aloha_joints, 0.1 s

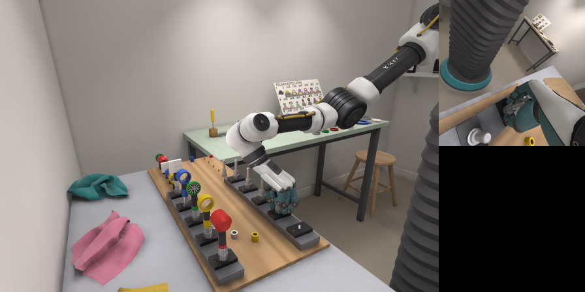R joints 37 31 52 58 -110 -113, 441 -409 62, 0 1 -100, -21 98 1, 19, tips 15 29 124, 23 64 125, 7 63 125, -10 41 66, -22 39 59. Torso joints 442. Base. Camera 979 -102 459, -67 -66 -34, -69 72 -4
[0.645, 0.533, 0.914, 1.010, -1.923, -1.976, 0.20, 0.015, 0.029, 0.124, 0.023, 0.064, 0.125, 0.007, 0.063, 0.125, -0.010, 0.041, 0.066, -0.022, 0.039, 0.059, 0.442, 0.000, 0.000, 0.000]

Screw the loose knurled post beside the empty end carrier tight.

[0.623, 0.541, 0.950, 1.028, -1.910, -1.938, 0.19, 0.015, 0.028, 0.124, 0.023, 0.060, 0.125, 0.007, 0.060, 0.125, -0.010, 0.041, 0.066, -0.021, 0.039, 0.059, 0.442, 0.000, 0.000, 0.000]
